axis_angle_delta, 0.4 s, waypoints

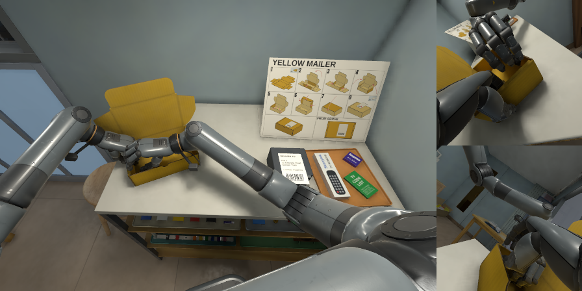R 525 128 81, 6 69 -72, 4 72 69, 21, tips 18 24 123, 25 63 123, 6 61 122, -14 66 120. L 599 163 22, 0 -1 -100, 7 100 -1, 4, tips 16 -37 123, 25 -59 123, 6 -55 125, -13 -53 120. Base. Head -17 50. Camera 123 -23 592, 61 -19 -77, -29 -96 0

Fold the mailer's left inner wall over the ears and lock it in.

right position: 0.0 -0.3 2.1; rotation: -0.26 0.38 -0.89 0.2; gripper: 2.9; thumb: -0.1 0.0 0.0; index: 0.1 0.7 0.2; middle: 0.0 0.8 0.3; ring: 0.0 0.4 0.1
left position: 0.0 0.2 0.8; rotation: 0.40 0.87 0.28 0.2; gripper: 0.8; thumb: 0.0 0.2 0.0; index: 0.0 -0.4 0.0; middle: 0.0 -0.3 0.0; ring: 0.0 -0.3 0.0
head: 0.1 0.0
